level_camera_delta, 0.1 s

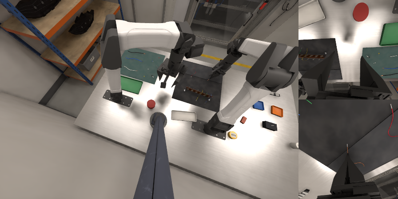R 436 601 397, 1 100 1, -64 0 77, 0. L 94 481 289, 2 100 1, -83 1 56, 75. Camera 617, 0 93 36, 100 0 0

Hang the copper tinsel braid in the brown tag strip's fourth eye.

R500500500 L500500500
